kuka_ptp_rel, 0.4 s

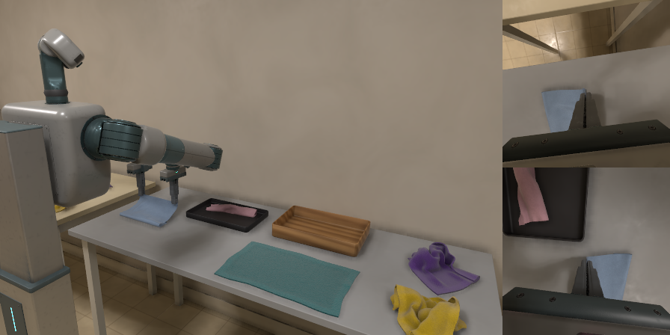R joints 71 6 -88 76 -108 86 -15, 624 55 879, -1 0 -100, -100 8 1, 2. L joints 84 42 -108 91 -95 69 -39, 633 279 879, -1 0 -100, 100 -1 -1, 2. Torso joints 796. Base. Camera -642 -1046 1532, 85 45 -28, 47 -88 1

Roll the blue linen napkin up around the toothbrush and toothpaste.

R: PTP_REL {A1 -0.19, A2 -0.87, A3 -0.31, A4 -2.60, A5 -0.11, A6 -0.57, A7 -1.53}
R: GRIP(0.0)
L: PTP_REL {A1 -0.67, A2 -0.96, A3 0.06, A4 -2.18, A5 0.26, A6 -0.48, A7 -1.16}
L: GRIP(0.0)
